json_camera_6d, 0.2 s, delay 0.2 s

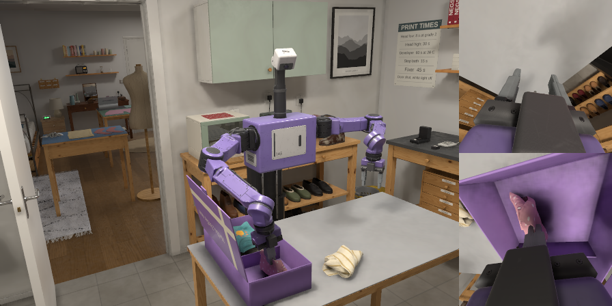R 145 372 1245, 20 92 34, -90 31 -32, 3. L 667 146 1671, 4 96 27, -82 -12 56, 60. Base. Camera 786, -5 -96 -27
{"right": {"position": [0.145, 0.372, 1.245], "rotation": [0.397, 0.241, -0.886, -0.896, 0.314, -0.316], "gripper": 0.003}, "left": {"position": [0.667, 0.146, 1.671], "rotation": [-0.570, 0.248, -0.783, -0.820, -0.121, 0.559], "gripper": 0.060}, "base": [0.000, 0.000, 0.000]}

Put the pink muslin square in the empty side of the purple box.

{"right": {"position": [0.130, 0.405, 1.246], "rotation": [0.396, 0.236, -0.887, -0.897, 0.308, -0.319], "gripper": 0.002}, "left": {"position": [0.667, 0.146, 1.671], "rotation": [-0.570, 0.248, -0.783, -0.821, -0.121, 0.559], "gripper": 0.060}, "base": [0.000, 0.000, 0.000]}
